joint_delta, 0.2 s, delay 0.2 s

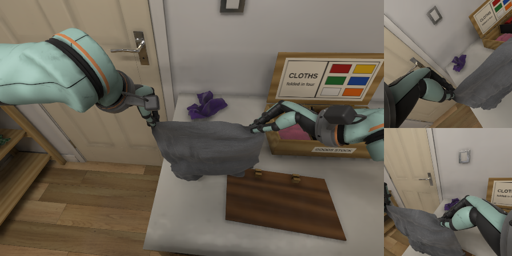R joints 60 82 -41 140 76 -51 117, 427 -101 286, 0 76 -64, 100 0 0, 0, tips 13 36 105, 18 41 105, 4 36 105. L joints 94 70 -59 135 104 -102 122, 429 119 287, 0 -14 -99, -100 1 0, 0, tips 12 -37 104, 19 -42 106, 2 -38 105. Torso joints 221. Base. Head 5 38. Camera 158 7 564, 68 7 -73, 9 -100 -1

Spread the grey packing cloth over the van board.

R500500500500500500500501t503528485i496481490m501492494 Lt504473486i496521489m502509495 B500500500
